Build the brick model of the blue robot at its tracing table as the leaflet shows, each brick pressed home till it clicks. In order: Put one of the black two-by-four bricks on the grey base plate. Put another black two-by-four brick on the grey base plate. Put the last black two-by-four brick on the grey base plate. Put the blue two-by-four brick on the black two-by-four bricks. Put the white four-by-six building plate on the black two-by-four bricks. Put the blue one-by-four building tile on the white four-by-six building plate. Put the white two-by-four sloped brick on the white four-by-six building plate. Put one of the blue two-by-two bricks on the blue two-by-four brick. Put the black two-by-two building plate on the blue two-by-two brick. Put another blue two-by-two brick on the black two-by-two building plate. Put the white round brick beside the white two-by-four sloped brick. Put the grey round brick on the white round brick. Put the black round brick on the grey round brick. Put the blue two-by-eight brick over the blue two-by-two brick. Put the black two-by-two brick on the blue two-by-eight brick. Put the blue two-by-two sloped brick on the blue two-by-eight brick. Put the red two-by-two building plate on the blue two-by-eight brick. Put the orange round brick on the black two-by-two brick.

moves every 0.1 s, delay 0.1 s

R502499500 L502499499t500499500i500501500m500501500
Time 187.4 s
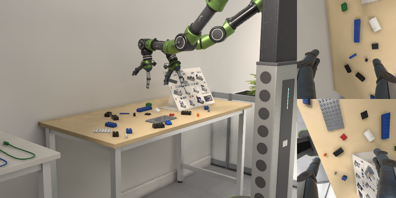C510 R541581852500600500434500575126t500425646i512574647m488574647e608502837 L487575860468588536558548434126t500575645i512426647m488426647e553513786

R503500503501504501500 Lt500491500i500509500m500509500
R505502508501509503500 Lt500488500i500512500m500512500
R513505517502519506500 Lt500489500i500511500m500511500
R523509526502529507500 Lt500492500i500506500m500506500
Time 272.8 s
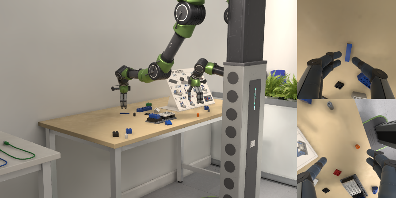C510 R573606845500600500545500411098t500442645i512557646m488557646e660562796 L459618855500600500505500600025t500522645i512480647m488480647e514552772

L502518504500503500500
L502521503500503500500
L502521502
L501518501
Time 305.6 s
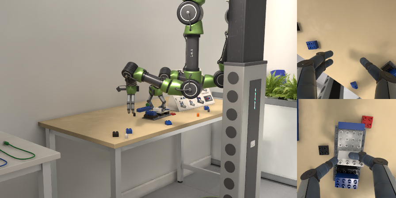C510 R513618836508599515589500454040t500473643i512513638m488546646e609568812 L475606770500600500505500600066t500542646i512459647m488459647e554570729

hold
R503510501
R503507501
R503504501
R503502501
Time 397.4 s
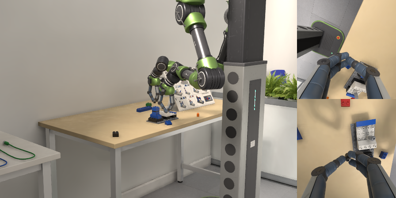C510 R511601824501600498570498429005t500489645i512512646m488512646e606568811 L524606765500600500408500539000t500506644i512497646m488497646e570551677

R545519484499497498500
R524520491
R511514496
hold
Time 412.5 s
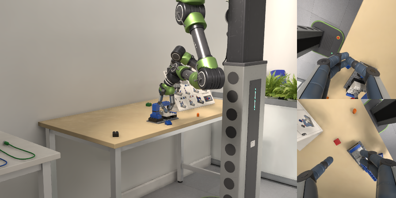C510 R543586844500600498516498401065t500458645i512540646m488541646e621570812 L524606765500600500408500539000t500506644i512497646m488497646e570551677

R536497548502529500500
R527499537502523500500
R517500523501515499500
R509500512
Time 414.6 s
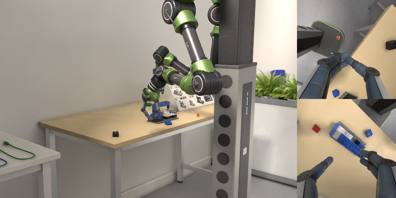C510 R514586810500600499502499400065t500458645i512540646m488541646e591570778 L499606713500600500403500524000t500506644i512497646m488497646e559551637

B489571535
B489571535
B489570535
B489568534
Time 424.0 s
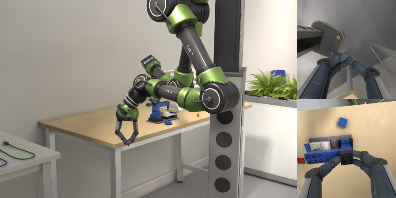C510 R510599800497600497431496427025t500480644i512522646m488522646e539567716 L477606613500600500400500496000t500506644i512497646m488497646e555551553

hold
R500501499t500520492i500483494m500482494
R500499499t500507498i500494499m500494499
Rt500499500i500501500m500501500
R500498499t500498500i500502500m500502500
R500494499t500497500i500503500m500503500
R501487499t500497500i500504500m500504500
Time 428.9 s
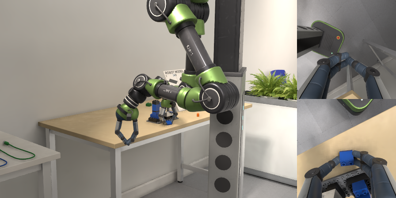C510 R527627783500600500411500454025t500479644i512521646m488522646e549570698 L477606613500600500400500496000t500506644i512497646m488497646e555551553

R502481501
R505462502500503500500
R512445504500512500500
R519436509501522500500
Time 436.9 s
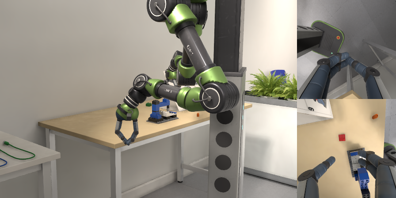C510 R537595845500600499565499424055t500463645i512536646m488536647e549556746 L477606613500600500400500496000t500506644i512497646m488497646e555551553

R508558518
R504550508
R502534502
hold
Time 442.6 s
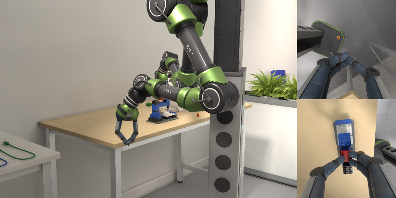C510 R518594808502600499572497431008t500488644i512514646m488513646e545567718 L476606613500600500400500496000t500506644i512497646m488497646e555551552

hold
hold
hold
R501501500501497502500
R501503500501496502500
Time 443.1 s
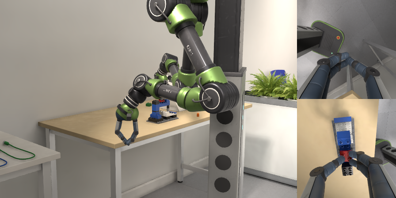C510 R518596808502600498572497431008t500488644i512514646m488513646e546568717 L477606613500600500400500496000t500506644i512497646m488497646e555551553

R501505500501496502500
R500505499
R500506499
R500507499
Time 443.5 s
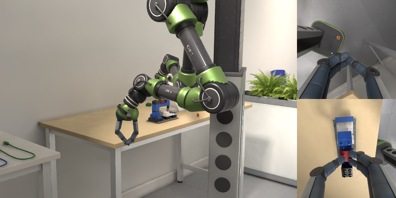C510 R518597808500600499575499434008t500488644i512514646m488513646e546568716 L477606613500600500400500496000t500506644i512497646m488497646e555551553

R500509499
R500511499
R501514498500500500500
R500514499
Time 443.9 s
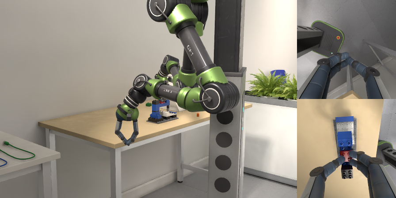C510 R518598808500600500575500434009t500488644i512514646m488513646e546568716 L477606612500600500400500496000t500506644i512497646m488497646e555551553

R500513498
R500512499
R500508499
R500504500
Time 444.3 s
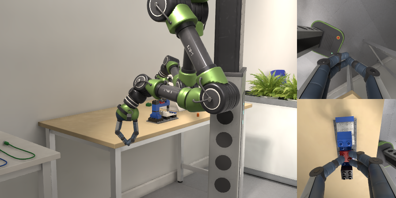C510 R518599808500600501575501434009t500487644i512513645m488513645e546568715 L477606612500600500400500496000t500506644i512497646m488497646e555551553

R500503500
hold
hold
R500503499
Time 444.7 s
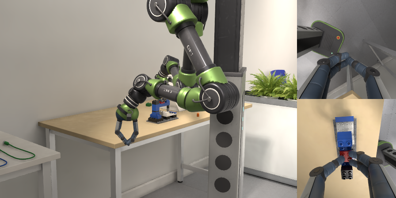C510 R518599808500600500575500434009t500487644i512513645m488513645e546568715 L477606613500600500400500496000t500506644i512497646m488497646e555551553

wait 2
R500501499t500511495i500493497m500491497
R500499499t500501499i500501500m500501500
Rt500489501i500510501m500510502
R500498499t500485501i500514501m500514501
R500493499t500485501i500513501m500514501
R501486500t500492501m500508501
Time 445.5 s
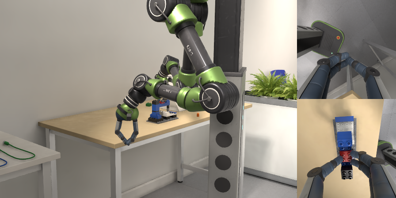C510 R518599808500600500575500434023t500480645i512520646m488520646e546568715 L477606613500600500400500496000t500506644i512497646m488497646e555551553

R506476502500502500500i500503500
R514470506500504500500
R532475516500511500500
R551485525500518500500
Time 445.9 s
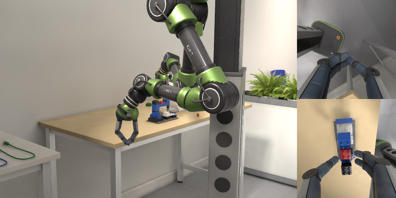C510 R519593808500600500574500433039t500472646i512527646m488528647e546568717 L477606613500600500400500496000t500506644i512497646m488497646e555551553

R566501531500523500500
R573513534500524500500
R575522535500524500500
R575527535501523500500
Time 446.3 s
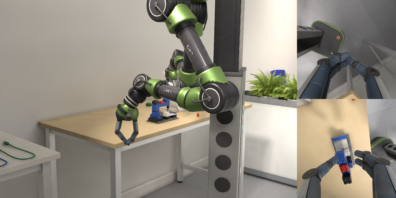C510 R539592818499600499556500417039t500472646i512527646m488528647e550566724 L477606613500600500400500496000t500506644i512497646m488497646e555551553

R574530534501523499500
R573533533501522499500
R570536532501521499500
R565539530501518499500
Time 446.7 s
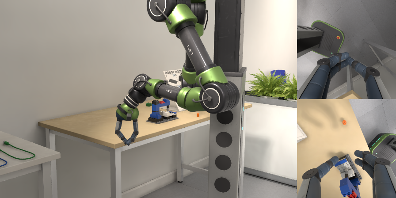C510 R559600827499600499538500407039t500472646i512527646m488528647e554564728 L477606613500600500400500496000t500506644i512497646m488497646e555551553

R550539523501514499500
R534535515501509499500
R518525507
hold
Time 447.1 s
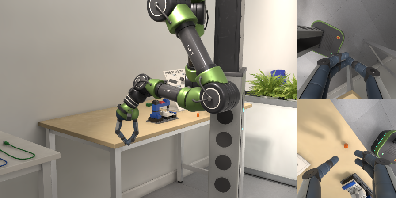C510 R577613835499600500521500402039t500472646i512527646m488528647e559561735 L477606613500600500400500496000t500506644i512497646m488497646e555551553

hold
hold
hold
hold
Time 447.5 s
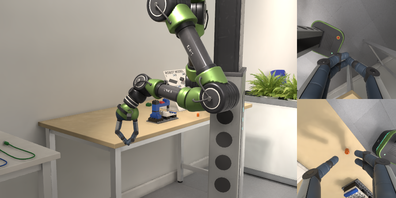C510 R578615836500600500520500402039t500472646i512527646m488528647e560561735 L477606613500600500400500496000t500506644i512497646m488497646e555551553

R499505499t500505500i500496500m500495500
R499511499t500506500i500495500m500494500
R499518498t500506500m500494500
R500522498t500506499i500495500m500494499
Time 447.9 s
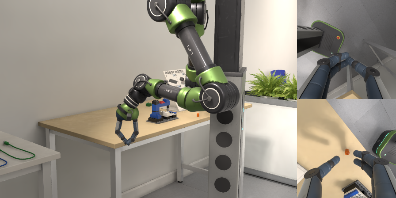C510 R578617836500600500520500402031t500476646i512524646m488523647e559561735 L477606613500600500400500496000t500506644i512497646m488497646e555551553

R500521498t500506500i500495500m500494500
R500519498t500505500m500494500
R500514498t500505500i500495500m500495500
R500509499t500505500i500495500m500494500
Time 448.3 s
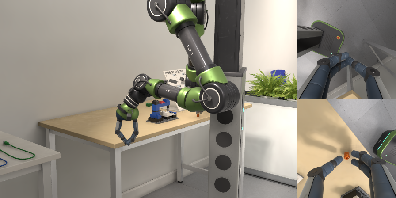C510 R578624836500600500520500402019t500482646i512519646m488517647e560561735 L477606613500600500400500496000t500506644i512497646m488497646e555551553

R500505499t500505500m500494500
Rt500505500i500495500m500495500
Rt500505500i500495500m500494500
Rt500501500i500495500m500494500
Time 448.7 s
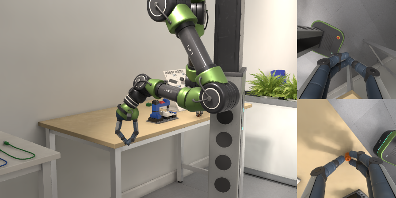C510 R578626835500600500520500402008t500488646i512514647m488512647e560561735 L477606613500600500400500496000t500506644i512497646m488497646e555551553

Rt500502499i500499499m500498499
Rt500506497i500497498m500496497
Rt500509496i500496498m500496497
Ri500495498
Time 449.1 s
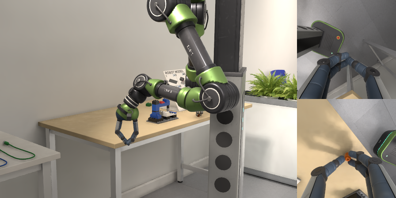C510 R578626835500600500520500402006t500489645i512513646m488509646e560561735 L477606613500600500400500496000t500506644i512497646m488497646e555551553

Ri500494498
Ri500493498m500496499
hold
hold
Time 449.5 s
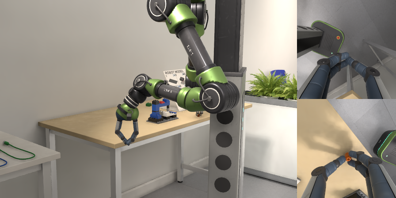C510 R578626835500600500520500402004t500490645i512514647m488509646e560561735 L477606613500600500400500496000t500506644i512497646m488497646e555551553

hold
hold
R499498499
hold
hold
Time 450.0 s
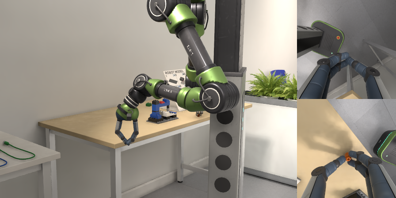C510 R578625835500600500520500402004t500490645i512514647m488509646e560561735 L477606613500600500400500496000t500506644i512497646m488497646e555551553

hold
R498486504504500499500
R495473507507499498500
R480458505509495498500
R463450497509492498500
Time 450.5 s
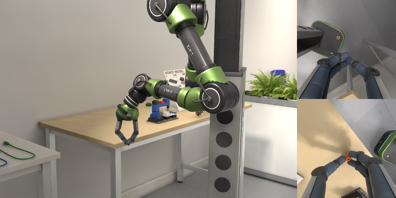C510 R577621837501600504521504402004t500490645i512514647m488509646e558562733 L477606613500600500400500496000t500506644i512497646m488497646e555551553

R447448487507489499500
R438449479505487499500
R433453474503486499500
R431456472502485500500
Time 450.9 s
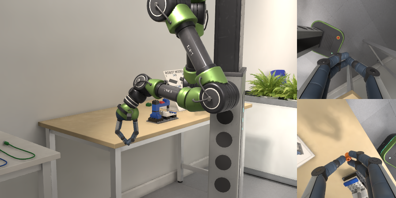C510 R562606834502599512532511406004t500490645i512514647m488509646e553565725 L477606613500600500400500496000t500506644i512497646m488497646e555551552

R430458470501484500500
R429460469501484500500
R428462467500483500500
R428465464499483500500
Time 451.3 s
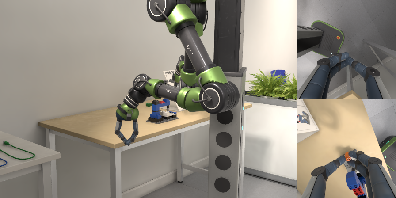C510 R543594827501599514545512411004t500490645i512514647m488509646e550567721 L477606613500600500400500496000t500506644i512497646m488497646e555551552

R428470461496482499500t500506498i500492497
R430477457494482498500
R435491452491482497500
R444504450488483497500
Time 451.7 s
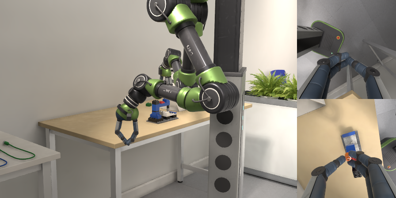C510 R521585816500599512560510421004t500490645i512513647m488509646e546567718 L477606613500600500400500496000t500506644i512497646m488497646e555551552

R461517456487487497500
R478523465488492497500
R491520478
hold
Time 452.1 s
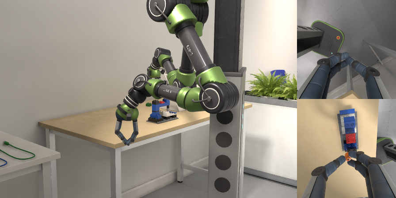C510 R507588802503600501572499430004t500490645i512513646m488509646e543568716 L476606613500600500400500496000t500506644i512497646m488497646e555551553

hold
R500502498
hold
hold
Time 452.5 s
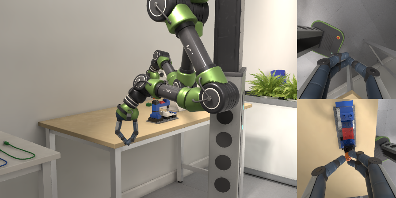C510 R506591800503600497572496431004t500490645i512513646m488509646e543568714 L477606613500600500400500496000t500506644i512497646m488497646e555551553

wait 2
R500501499
R500503499
R499505500
R499505500
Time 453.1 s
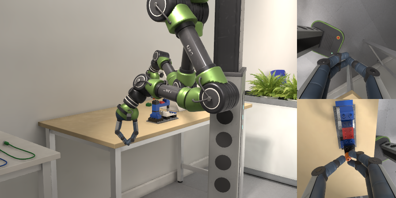C510 R506591800503600497573496431004t500490645i512513646m488509646e543568714 L477606613500600500400500496000t500506644i512497646m488497646e555551553

hold
R499502498
R500500498
R501500498
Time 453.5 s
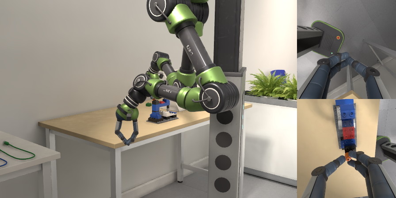C510 R505593800503600497573496431004t500490645i512513646m488509646e543568714 L477606613500600500400500496000t500506644i512497646m488497646e555551553

R502500499
R503500500
R502500501
hold
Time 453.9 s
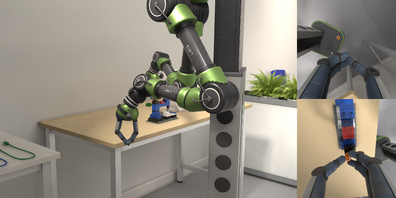C510 R506593799503600497573496431004t500490645i512513646m488509646e544568714 L477606613500600500400500496000t500506644i512497646m488497646e555551553

R500499501
R499500500
R499502499
R500504499
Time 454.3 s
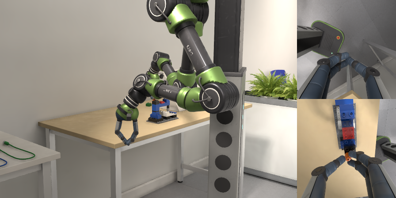C510 R506593800503600497572496431004t500490645i512513646m488509646e544568714 L477606613500600500400500496000t500506644i512497646m488497646e555551553

R500507498
R501509498
hold
Rt500505498i500492497m500498499
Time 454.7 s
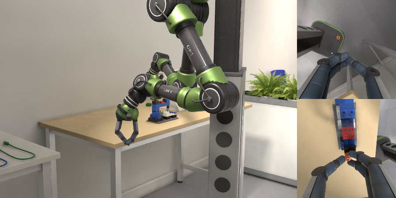C510 R506594800503600497573496431004t500490645i512513646m488508646e544568713 L477606613500600500400500496000t500506644i512497646m488497646e555551553

R500502499499500500500
R500500499
R500499500
hold
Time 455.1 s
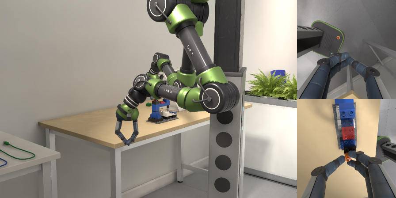C510 R506594800503600497573495431004t500489645i512512646m488508646e544568713 L477606613500600500400500496000t500506644i512497646m488497646e555551553

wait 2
Rt500503499i500496499m500499500 Lt500502501i500498501m500498501
R500499499t500501500i500499500m500499500 Lt500516502i500482502m500482502
Rt500498500i500501500m500502500 Lt500526502i500467502m500467502
Rt500497500i500503500m500503500 Lt500530501i500463500m500463500
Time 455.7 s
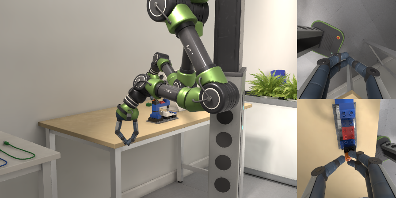C510 R506594800503600497573495431005t500488645i512513646m488508646e544568714 L477606613500600500400500496007t500514646i512490647m488490647e555551553

Rt500496500i500504500m500505500 Lt500525500
Rt500491500i500508500m500511500 Lt500516499
Rt500484500i500517500m500520500
Rt500477500i500523500m500525500
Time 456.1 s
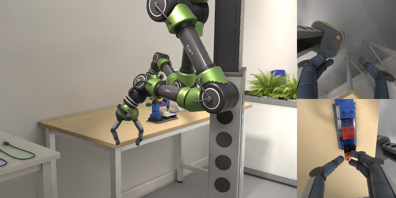C510 R506594799503600497573495431018t500482645i512519646m488515646e544568714 L477606613500600500400500496067t500542646i512458647m488458647e555551553

Rt500477500i500523500m500524500
Ri500514500
Rm500509500
hold
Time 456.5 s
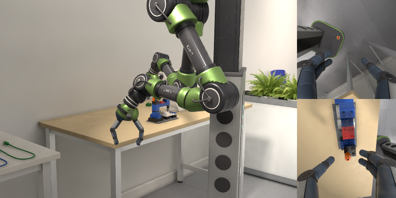C510 R506594799503600497573495431064t500459646i512541647m488539646e544568714 L477606613500600500400500496070t500544646i512457647m488457647e555551553

hold
Rt500499500
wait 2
R500496500
R501491499
R501481498
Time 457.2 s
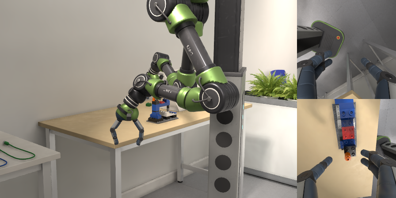C510 R506593800503600497573495431069t500456645i512543647m488543646e544568714 L477606613500600500400500496070t500544646i512457647m488457647e555551553

R503470496
R512464487
R526464472501499501500
R540473456
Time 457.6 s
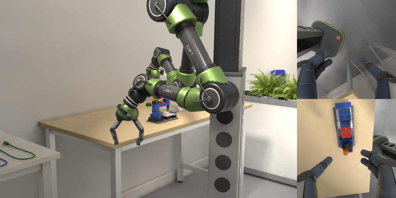C510 R507585798503600497573496431070t500456645i512543647m488543646e543568715 L476606613500600500400500496070t500544646i512457647m488457647e555551553

R550486445501499502500
R554498440501499502500
R554506439501500502500
R548509446501501501500
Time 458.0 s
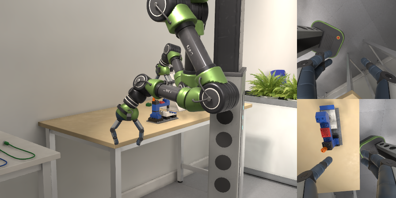C510 R521581782501600499573498432070t500456645i512543647m488543646e548570702 L477606613500600500400500496070t500544646i512457647m488457647e555551553

R538508456501501501500
R526505470
R515503483
hold
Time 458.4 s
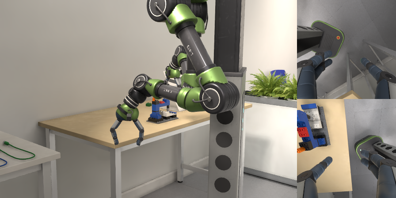C510 R533583769499600500573501431070t500456645i512543647m488543646e551569682 L477606612500600500400500496070t500544646i512457647m488457647e555551553

hold
hold
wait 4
R501501501
hold
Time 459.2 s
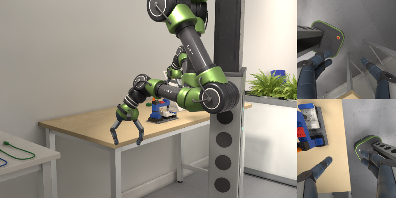C510 R534583768500600500573500432070t500456645i512543647m488543646e550568680 L477606613500600500400500496070t500544646i512457647m488457647e555551553

hold
hold
hold
hold
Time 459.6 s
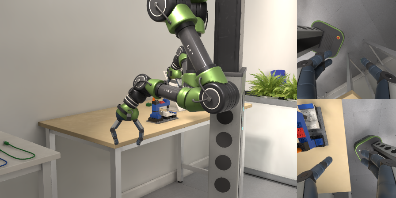C510 R534584768500600500573500432070t500456645i512543647m488543646e550568680 L477606613500600500400500496070t500544646i512457647m488457647e555551553

hold
hold
hold
hold
